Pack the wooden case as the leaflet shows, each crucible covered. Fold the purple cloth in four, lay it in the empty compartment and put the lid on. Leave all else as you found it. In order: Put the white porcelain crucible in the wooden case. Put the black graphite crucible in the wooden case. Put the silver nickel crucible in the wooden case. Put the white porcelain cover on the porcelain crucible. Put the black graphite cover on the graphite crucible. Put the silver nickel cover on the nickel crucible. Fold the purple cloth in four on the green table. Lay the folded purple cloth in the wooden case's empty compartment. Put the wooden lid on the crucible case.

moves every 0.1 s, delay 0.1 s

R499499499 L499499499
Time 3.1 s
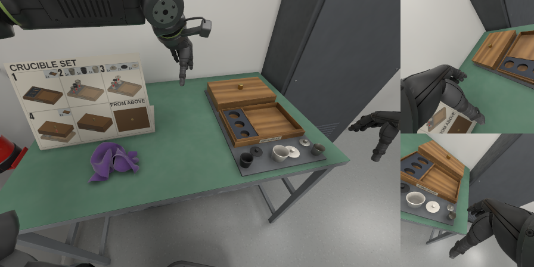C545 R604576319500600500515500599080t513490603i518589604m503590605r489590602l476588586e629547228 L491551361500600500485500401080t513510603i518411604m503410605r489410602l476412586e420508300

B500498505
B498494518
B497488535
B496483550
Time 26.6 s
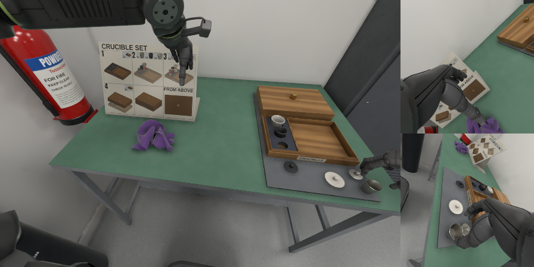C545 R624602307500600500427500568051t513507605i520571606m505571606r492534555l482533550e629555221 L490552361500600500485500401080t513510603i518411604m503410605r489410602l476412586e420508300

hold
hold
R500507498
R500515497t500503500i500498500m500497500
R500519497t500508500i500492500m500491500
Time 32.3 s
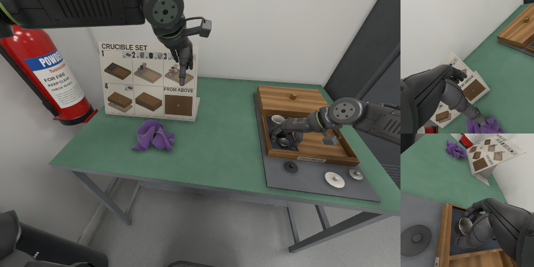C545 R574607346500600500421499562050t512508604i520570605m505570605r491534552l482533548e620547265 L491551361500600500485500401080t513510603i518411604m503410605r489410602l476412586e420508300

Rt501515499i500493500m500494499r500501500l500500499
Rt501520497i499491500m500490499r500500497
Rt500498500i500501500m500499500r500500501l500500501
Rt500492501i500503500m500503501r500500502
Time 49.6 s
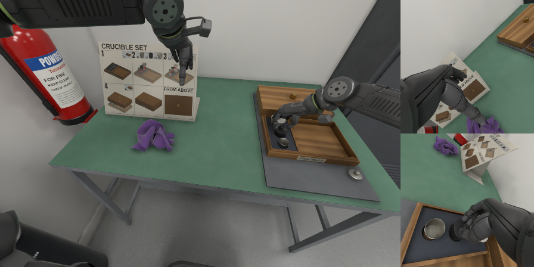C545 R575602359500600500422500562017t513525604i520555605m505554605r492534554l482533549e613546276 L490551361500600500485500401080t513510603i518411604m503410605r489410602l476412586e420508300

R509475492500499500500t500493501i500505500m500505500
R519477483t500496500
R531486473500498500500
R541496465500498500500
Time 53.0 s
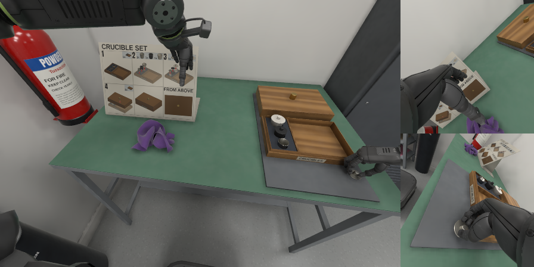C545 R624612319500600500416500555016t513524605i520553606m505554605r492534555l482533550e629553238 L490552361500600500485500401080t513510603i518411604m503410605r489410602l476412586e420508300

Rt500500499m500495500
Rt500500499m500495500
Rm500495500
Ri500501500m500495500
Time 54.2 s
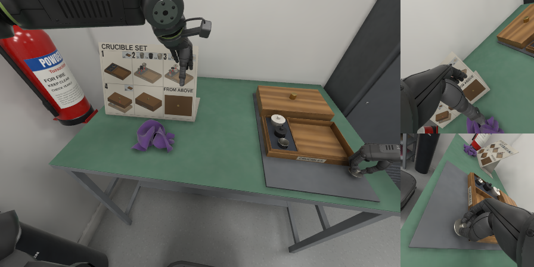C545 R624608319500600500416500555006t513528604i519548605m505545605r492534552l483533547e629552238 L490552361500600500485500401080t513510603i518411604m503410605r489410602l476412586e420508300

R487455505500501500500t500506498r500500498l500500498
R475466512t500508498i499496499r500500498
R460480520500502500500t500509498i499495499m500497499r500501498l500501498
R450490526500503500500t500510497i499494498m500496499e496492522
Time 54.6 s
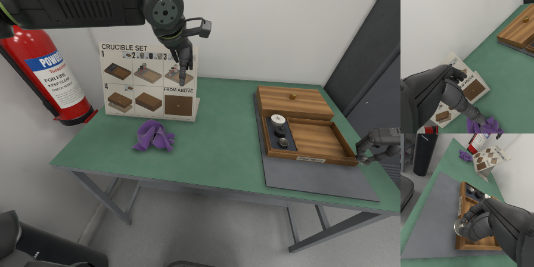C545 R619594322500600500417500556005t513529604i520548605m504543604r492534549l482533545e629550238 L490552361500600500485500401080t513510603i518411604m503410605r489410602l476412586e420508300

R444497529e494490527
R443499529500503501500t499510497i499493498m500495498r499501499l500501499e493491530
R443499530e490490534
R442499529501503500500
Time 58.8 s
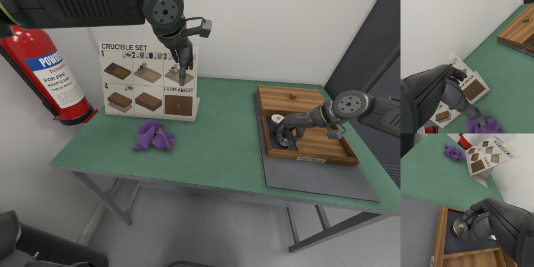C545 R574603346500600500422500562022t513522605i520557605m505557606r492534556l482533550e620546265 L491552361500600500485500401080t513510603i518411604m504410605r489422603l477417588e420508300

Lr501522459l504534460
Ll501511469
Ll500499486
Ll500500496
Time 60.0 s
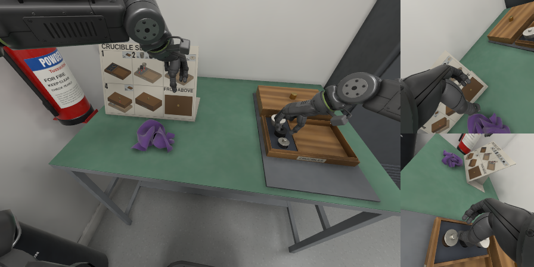C545 R569591347500600500420500560024t513521605i520558605m505558606r492534556l482533550e618541267 L484559360499600500467500406044t513490605i520435605m505432605r491466556l482467550e411514299

R436501505500494500500e473492534 L477528497500520500500t500495500i500504500m500505500
R434502505500494500500e470493534 L477528497500520500500t500497500m500503500
R434502505500494501500e466494535 L477528496500519500500t500498499i500502499m500502499
R435502505500494501500 L477528497500519500500t501488497i499507499m500507498r500500498l500500498
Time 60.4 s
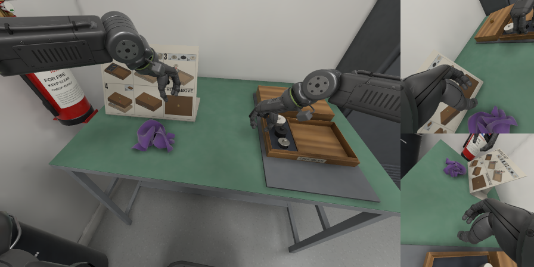C545 R547591349501600500417501555024t513521605i520558605m505558606r492534556l482533550e610537278 L476569360500600500445500416027t513481605i520442605m505441605r491466556l482467550e402523297

R435502505500494501500 L477528497500519500500t500498500i500501500m500501500r500500499l500500499
R435502505500494500500 L478528497500519500500t500492498i500504499m500504499r500500499l500500499
R435501506501495500500e454497530 L478527496500519500500t499505501i501497500m500497501r500500501l500500501
R435501506501495501500e452499528 L479526496500519500500i500497501
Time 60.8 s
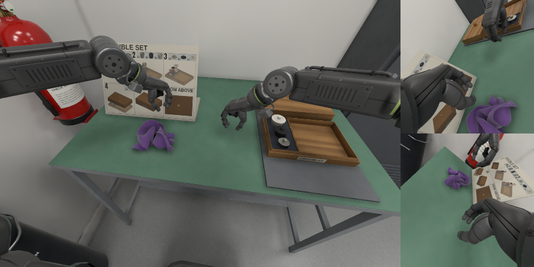C545 R525592351500600499413501549024t513521605i520558605m505558606r492534556l482533550e597536289 L469579359500600500428500431017t513475603i520445605m505445604r491466555l482467549e395532295

R438501505501495501500e452500524 L479525496500518500500
R441502504501495501500 L481523497500517500500t500502501
R450501504501495500500 L484520497500515500500
R461501503501496500500 L488516498501512500500
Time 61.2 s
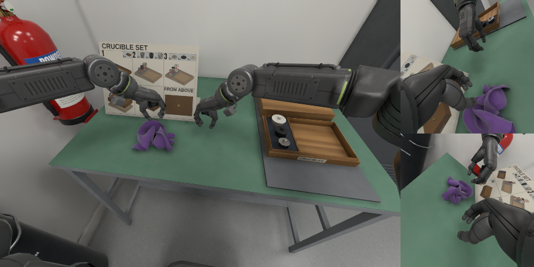C545 R503593354500600500410501543024t513521605i520558605m505558606r492534556l482533550e581535298 L461588358500600500414500448024t512479604i520442606m505443605r491467555l482467550e391539292

R474500501 L492511498501508500500
R487500500500499501500
R496499499
hold
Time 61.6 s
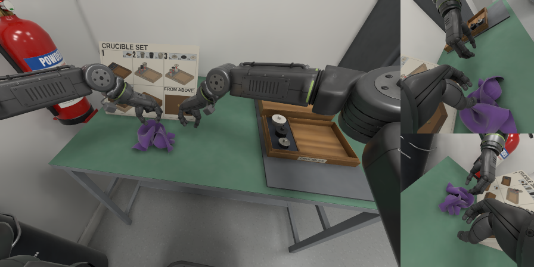C545 R492593355501600500408501540024t513521605i520558605m505558606r492534556l482533550e571537301 L458593358500600500409501458024t512479605i520442606m505442605r491467555l482467550e390543292

hold
hold
hold
R502500499 L501498498
R503500499
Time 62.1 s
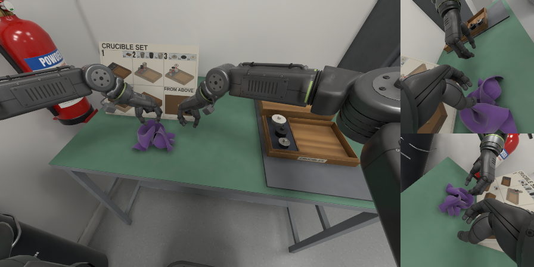C545 R491593355500600500408500540024t513521605i520558605m505558606r492534556l482533550e571537301 L458593358500600500409500458024t512479605i520442606m505442605r491467555l482467550e390543292

hold
hold
hold
B499501500
B495508500
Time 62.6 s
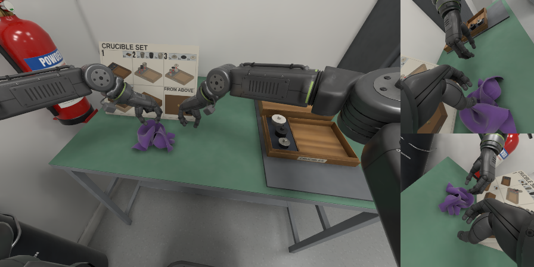C545 R492593355500600500408500540024t513521605i520558605m505558606r492534556l482533550e572538301 L458593357500600500409500458024t512479605i520442606m505442605r491467555l482467550e390542292

R500499498 L501499498 B486521500
B478533500
B474538500
B476536500
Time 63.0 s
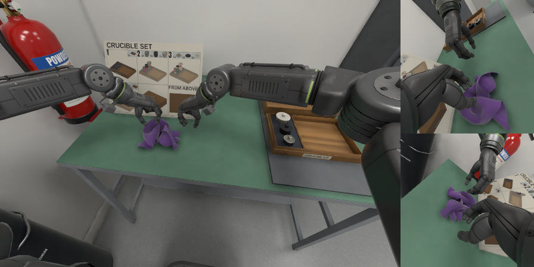C545 R491593354499600499408500540024t513521605i520558605m505558606r492534556l482533550e570537300 L457593357500600500409500458024t512479605i520442606m505442605r491467555l482467550e388542290

B482527500
B491513500
hold
hold
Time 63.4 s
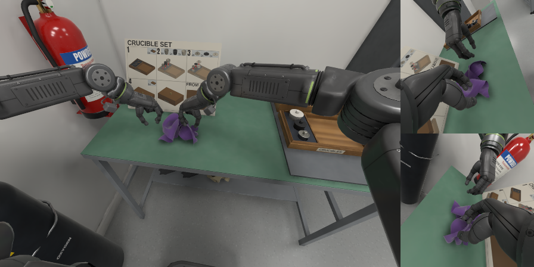C545 R493593355501600500408501540024t513521605i520558605m505558606r492534556l482533550e574538302 L459593358501600501409501458024t512479605i520442606m505442605r491467555l482467550e392542293

hold
hold
R497498497
hold
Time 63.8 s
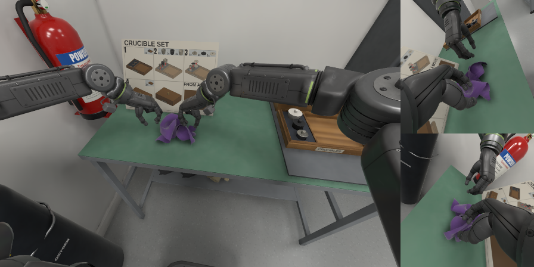C545 R492593355500600500408500540024t513521605i520558605m505558606r492534556l482533550e571538301 L458593357500600500409500458024t512479605i520442606m505442605r491467555l482467550e389543291

hold
R502502499500496500500t500502500i500499500m500499500 L503506498
R501505498500492500500t500501500 L503512496
R500509498500486500500t500501500 L503519495
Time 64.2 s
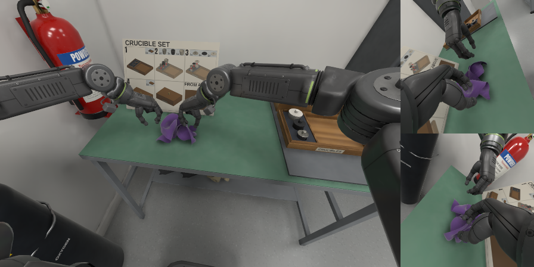C545 R492593355500600500408500539024t513521605i520557605m505558606r492534556l482533550e571538301 L458593357500600501409500458024t512479605i520442606m505442605r491467555l482467550e389543292

R501512498500483500500 L504522495
R501514498500480501500 L505524495
R502515497500479501500 L505525495
R501516497501479501500 L504524496
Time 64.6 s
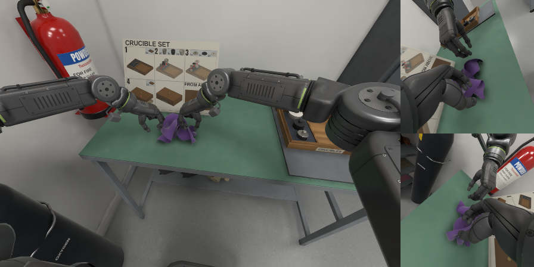C545 R492597354500600500403500524022t513522605i520557605m505557606r492534556l482533550e571545303 L459600356500600500409500458024t512479605i520442606m505442605r491467555l482467550e390545292

R501517497501480500500 L502523497
R501519498500485500500 L501520498
R501522499500490500500e488515502 L501517498
R501525499 L501514499500500501500
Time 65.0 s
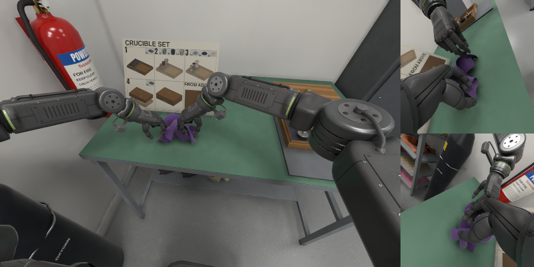C545 R492603354500600500400500498022t513522605i520557605m505557606r492534556l482533550e567553304 L460609355500600500409500458024t512479605i520442606m505442605r491467555l482467550e390548293

R501525499 L501513499
R501523498 L501512499
R501518499 L501510499500500500500
R501511499
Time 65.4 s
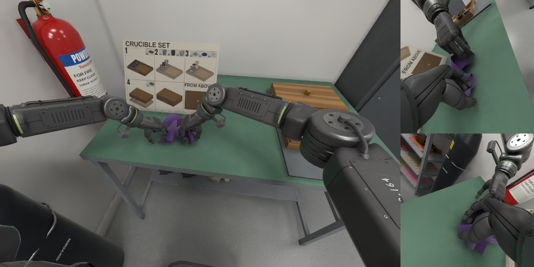C545 R492613354500600500400500494022t513522605i520557605m505557606r492534556l482533550e565559304 L460615355500600500409500458024t512479605i520442606m505442605r491467555l482467550e391550294

L501503499
R500501498
Rt500503500i500497500m500497500 Lt500496500i501503500m500502501
R500500499t500505500i500495500m500494500 Lt500494500i501505500m500504501
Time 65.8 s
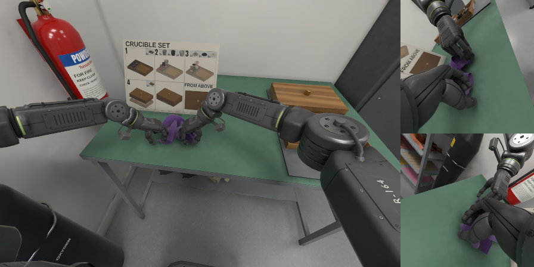C545 R492616354500600500400500494022t513522605i520557605m505557606r492534556l482533550e565561304 L460617355500600500409500458023t512479605i519443605m505443605r491467555l482467550e391550295

Rt500505500i500494500 Lt500494500i500505500
Rt500505500i500494500m500494500 Lt500495500i500506500m500505500
Rt500505500i500494500m500494500 L499502498t500495500i500507500m500506500
Rt500505500i500494500m500494500 Lt500495500i500508500
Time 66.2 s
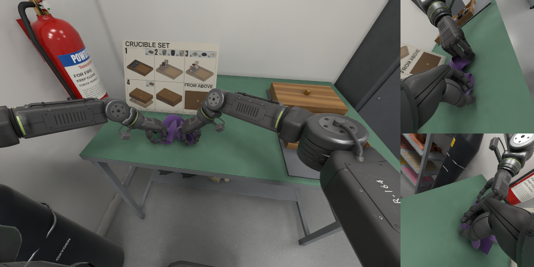C545 R492616354500600500400500494011t513527605i520551606m505551606r492534556l482533550e564561304 L460616356500600501409500458014t512473605i520446606m505446606r491467555l482467550e391550295

Rt500505500i500494500m500494500 Lt500495500i500504499m500506500
Rt500505499i499494499m500494499 Lt500495500m500506500
Rt500506499i499493498m500493499 Lt500494500m500506500
Lt500494500m500501500
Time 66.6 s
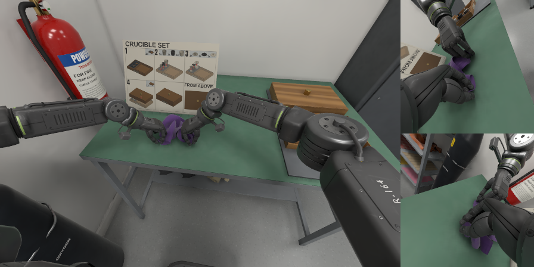C545 R492616354500600500400500494000t513531605i520544606m506544606r492534556l482533550e564561304 L460616356500600501409500458003t513467605i520451606m506451606r491467555l482467550e391550295

Rt500504499i500497499m500498499 Lt500493499
Rt500508498i499498500m499496498r500500499 Lt500494497i499503499m499504498
Rt501513496i498496499m499493496r500500497l500500498 Lt501489496i499507498m499509497r500499498l500500498
Rt501515495i498495498m499492496l501500498 Lt501485495i499509498m499511497r500500497l501500498
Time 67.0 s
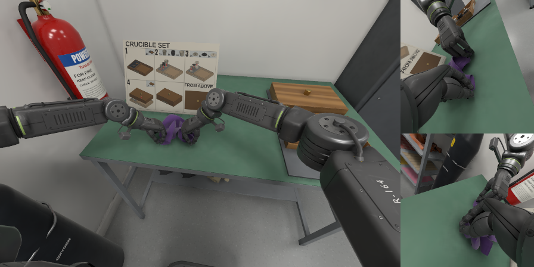C545 R492616354500600500400500494000t513532605i520540605m506543606r492534555l482533550e564561304 L460616356500600501409500459000t512464605i520451605m505451606r491467555l482467550e391550295

Rm499491496
Rt501515495i498494498r500500498l501501498 Lr500500498l501499498
Rr500500498l500500498 Lt502484494m500510496r500500498l501500498
Rr500500498l500500498 Li498505498r500500498l500500498
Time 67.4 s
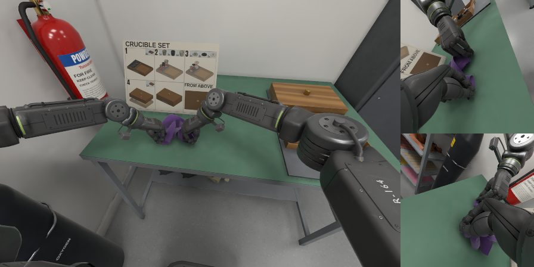C545 R492616354500600500400500494000t514533605i519538604m507542607r492534552l483534547e564561304 L460616356500600501409500459000t512463605i520456605m505453606r492466552l482467547e391550295

Rm497490495r500500498l500500498 Lr500500498l500500498
Rt500515494r500500498 Lr500500498l500500498
Rr500500498l500501498 Lr500500498
Rr500501498 Lr500499498l500499498
hold
Rl500501499
Rr500501499 Lr500499499l500499499
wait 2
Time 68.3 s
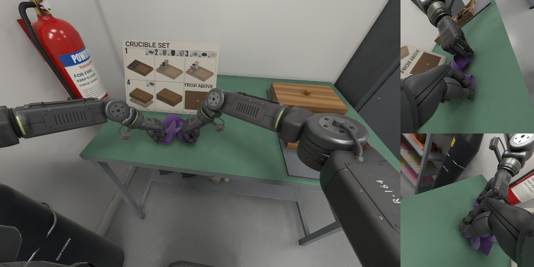C545 R492616354500600500400500494000t513532605i519538604m507542607r492535547l482535543e564561304 L460616356500600500409500459000t513463605i520456605m506453606r492465547l482465543e391550295

Rr499501499 Lr500499499
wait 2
R504492496t501515495 L502494496t501486495
R509482492t500514495m497491496 L504485493t501487495i499504498m499509496
R514468487t500513496i499498499m497492496e524478497 L508472489t501487496m499508497
R519458482 L511462485t501488496e497484494
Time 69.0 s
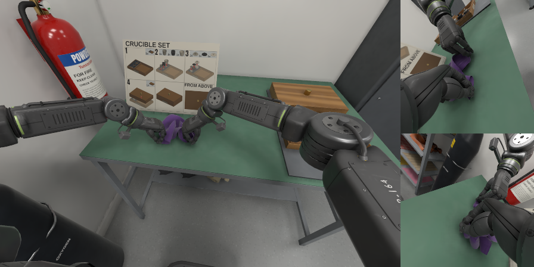C545 R493614353500600500400500494000t513532605i519538604m506542607r491536547l482535543e567559304 L461615354500600500409500458000t513463605i519457604m506454606r492464547l482465543e391550294

R523451479t501512496 L513455483i499502500
R525448477 L514451483
R525447477r500500501 L514450482t500488496
R525447477 L515450481r500500501
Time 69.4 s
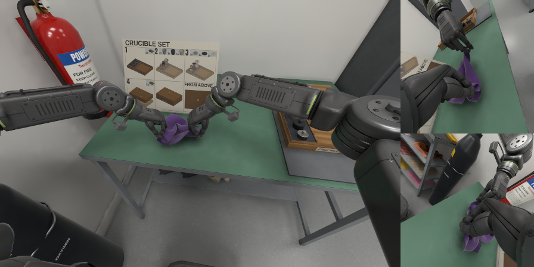C545 R500597347500600501400500494000t512532605i519538604m504542607r491536547l482535543e578548301 L464600350500600500409500458000t513463605i519457605m506454607r492464547l482465543e389543291

R527449476499502499500i500498499e529472483 L516450480l500500501e503480497
R529451474499504498500e530471479 L517451478499500501500
R531455471499507498500t501511496l500499501e531471476 L519453476499500502500
R533458469499510497500 L521456474498499503500
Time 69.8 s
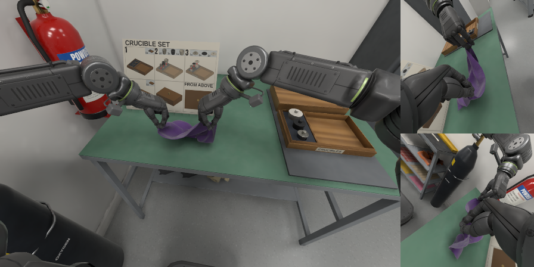C545 R509580339500600501400500496000t512533605i520539604m504542607r491536548l482535543e589538295 L469582343499600500409500458000t513463605i519457605m506454607r492464548l481465543e389537290

R536462467499513496500m501493497 L523459472498499503500
R538465465498515495500 L525461470498499504500
R540468463498517495500 L526464468498499504500
R541470463498519495500e532480457 L527466467497499505500
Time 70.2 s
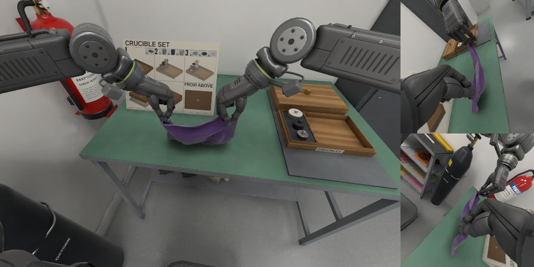C545 R521567328504600500401504510000t513532605i520539604m506542607r491536548l481534544e601529284 L477568334496600498410495457000t513463605i519457605m506454607r492464548l481465544e392529290

R539473464498518495500 L525470468497499505500
R535475468498517495500 L523473471497499505500
R528480474499514495500 L519478476498499504500
R521485481499511496500 L514484482
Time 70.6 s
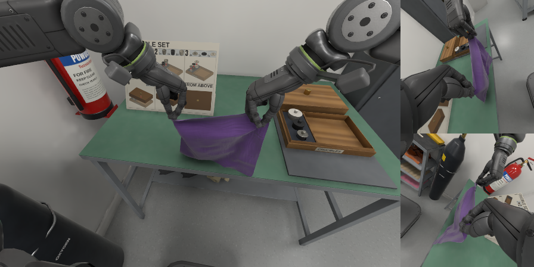C545 R534557316510599497405510530000t513532605i520538604m506542607r491536548l481534544e611524270 L485557323490599495411489456000t513463605i519456605m506454607r492464548l481465544e398520292

R512491488 L508490489
hold
hold
R500499499t500511497
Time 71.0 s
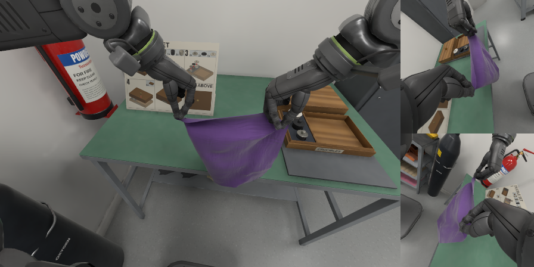C545 R539553312512599495409513539000t513533605i520538604m506542607r491536548l481534544e614523264 L489553319487599494411486456000t514463605i519456605m506454607r492464548l481465544e402516293

hold
hold
hold
hold
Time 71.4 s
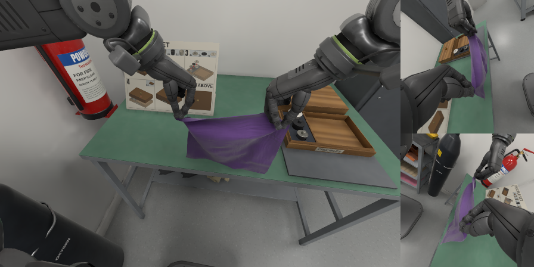C545 R540553311513599495409514539000t513533605i520539604m506542607r491536548l481534544e614523264 L489553319488599494411486456000t513463605i519456605m506454607r492464548l481465544e402516293

L499500499
hold
hold
hold
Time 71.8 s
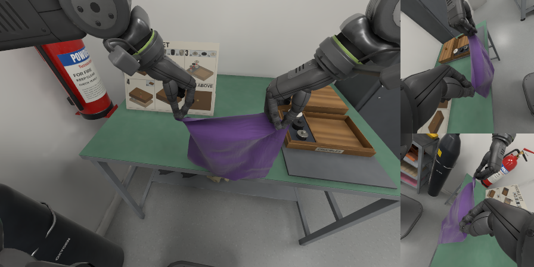C545 R540553311513599495409514539000t513533605i520539604m506542607r491536548l481534544e614523264 L489553319488599494411486456000t513463605i519456605m506454607r492464548l481465544e402516293

hold
hold
hold
hold
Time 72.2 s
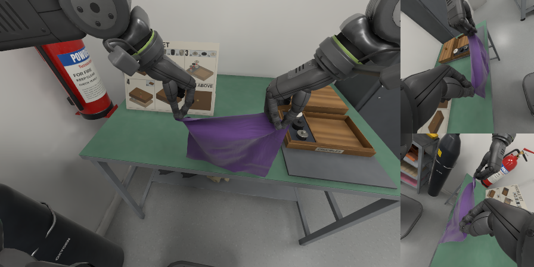C545 R540553311513599495409514539000t513533605i520539604m506542607r491536548l481534544e614523264 L489553319488599494411486456000t513463605i519456605m506454607r492464548l481465544e402516293

hold
hold
hold
hold
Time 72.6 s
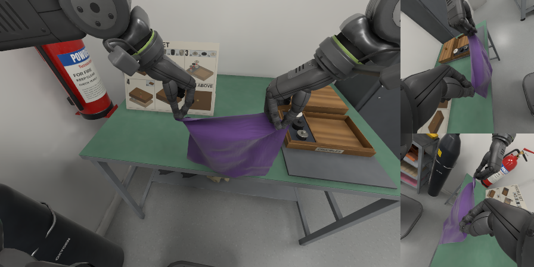C545 R540553311513599495409514539000t513533605i520539604m506542607r491536548l481534544e614523264 L489553319488599494411486456000t513463605i519456605m506454607r492464548l481465544e402516293

hold
hold
hold
hold
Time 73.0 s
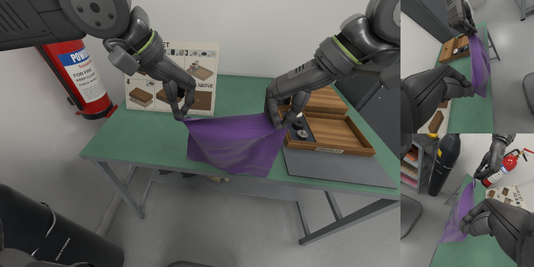C545 R540553311513599495409514539000t513533605i520539604m506542607r491536548l481534544e614523264 L489553319488599494411486456000t513463605i519456605m506454607r492464548l481465544e402516293

hold
hold
hold
hold
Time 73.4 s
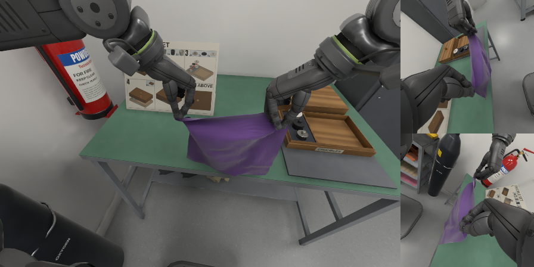C545 R540553311513599495409514539000t513533605i520539604m506542607r491536548l481534544e614523264 L489553319488599494411486456000t513463605i519456605m506454607r492464548l481465544e402516293

hold
hold
hold
hold
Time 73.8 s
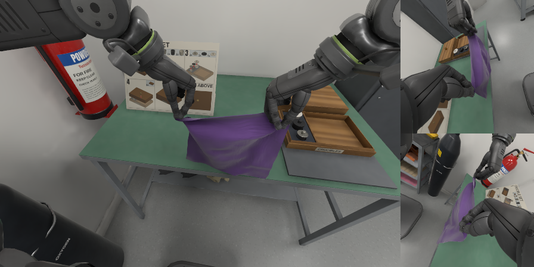C545 R540553311513599495409514539000t513533605i520539604m506542607r491536548l481534544e614523264 L489553319488599494411486456000t513463605i519456605m506454607r492464548l481465544e402516293

R500511499 L499511499
R499524499 L499524499e498506502
R499540499 L498540499e496511503
R500550502e506517503 L499551502e496515506
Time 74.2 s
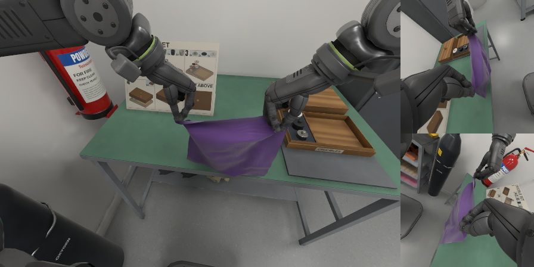C545 R539556311513599495409514539000t513533605i520539604m506542607r491536548l481534544e615524264 L489556319488599494411486456000t513463605i519456605m506454607r492464548l481465544e401517293

R501554511501500502500e505521506 L500555511501500499500
R503553522502500504500e503524510 L502553522502500497500
R506549535502500506500e500525514 L503549535503499495500
R508546544503501506500e497525517 L505546544503499494500
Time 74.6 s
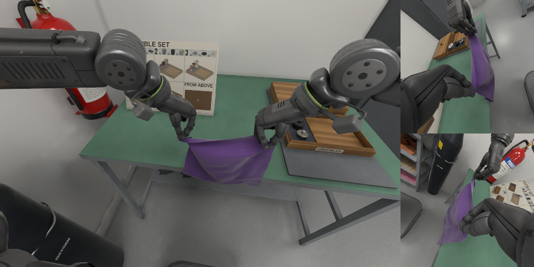C545 R540574315511599495409512539000t513533605i520539604m506542607r491536548l481534544e616531266 L489574323489599494411487456000t513463605i519456605m506454607r492464548l481465544e401523296

R508544549503502505500e493524521 L505544549503499494500
R508542551503503505500e490523523 L506542551503498495500
R508540553503503504500 L506540552504497495500
R509538554503503504500 L507538554504496496500
